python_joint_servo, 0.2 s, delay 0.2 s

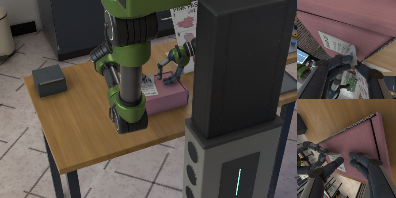R joints 3 -1 97 75 -82 106, 482 -51 897, 3 59 -80, -28 -77 -58, 12, tips 0 -15 146, 12 14 146, -12 15 147. L joints -4 3 97 35 -70 -157, 502 32 904, -22 -72 -66, 96 -3 -29, 0, tips 0 16 147, 12 4 136, -12 4 139. Torso joints 676. Base. Camera -943 578 2009, 73 -29 -62, -38 -93 -1
right.servo_j([0.044, -0.023, 1.686, 1.306, -1.430, 1.849])
right.gripper.move(0.012)
right.move_thumb(0.000, -0.015, 0.146)
right.move_index(0.012, 0.014, 0.146)
right.move_middle(-0.012, 0.015, 0.147)
left.servo_j([-0.066, 0.058, 1.702, 0.607, -1.222, -2.745])
left.gripper.move(0.000)
left.move_thumb(0.000, 0.016, 0.147)
left.move_index(0.012, 0.004, 0.136)
left.move_middle(-0.012, 0.004, 0.139)
torso.move(0.676)
base.move(0.000, 0.000, 0.000)

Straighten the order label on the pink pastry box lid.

right.servo_j([0.044, -0.023, 1.682, 1.306, -1.430, 1.847])
right.gripper.move(0.015)
right.move_index(0.012, 0.021, 0.148)
left.servo_j([-0.066, 0.056, 1.714, 0.605, -1.233, -2.738])
left.move_thumb(0.000, 0.010, 0.145)
left.move_index(0.012, 0.004, 0.139)
left.move_middle(-0.012, 0.004, 0.137)
